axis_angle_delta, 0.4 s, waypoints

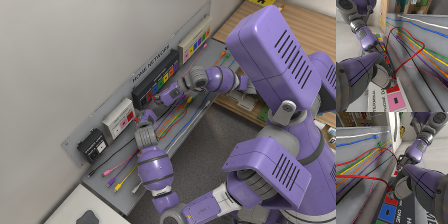R 582 -8 122, 76 0 -65, 0 100 0, 1, tips 13 35 125, 16 58 126, 6 45 63, -10 43 56. L 582 128 121, 76 0 -65, 0 100 0, 2, tips 15 -36 124, 16 -59 125, 7 -45 62, -10 -43 56. Base. Camera 100 543 1077, 35 -45 -82, -82 -58 -3

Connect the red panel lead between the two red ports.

right position: 0.8 -0.1 0.0; rotation: 0.96 0.25 -0.09 2.6; gripper: 0.0; thumb: 0.3 2.1 -0.7; index: 0.3 -2.0 -0.8; middle: 0.0 0.0 0.0; ring: 0.0 0.0 0.0
left position: 0.7 0.2 0.0; rotation: -0.92 0.00 -0.40 1.0; gripper: 0.0; thumb: 0.2 -1.7 -0.6; index: 0.2 1.6 -0.6; middle: 0.0 0.0 0.0; ring: 0.0 0.0 0.0
